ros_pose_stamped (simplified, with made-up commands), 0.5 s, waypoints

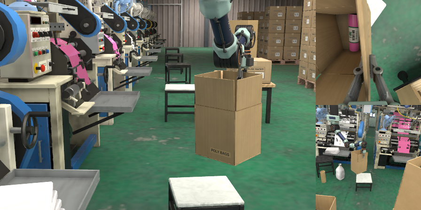R 516 -195 752, -2 1 -100, 72 -69 -2, 4. Base. Camera -1204 108 1017, 98 4 -20, 4 -100 0
pose: {position: {x: 0.5157, y: -0.1955, z: 0.7520}, orientation: {x: -0.920, y: -0.392, z: 0.008, w: 0.007}}
gripper: {position: 0.0035}
base: {forward: 0.0000, left: 0.0000, turn_left: 0.000}

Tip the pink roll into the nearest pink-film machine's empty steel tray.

pose: {position: {x: 0.5324, y: -0.2034, z: 0.7680}, orientation: {x: -0.845, y: -0.534, z: 0.008, w: 0.019}}
gripper: {position: 0.0000}
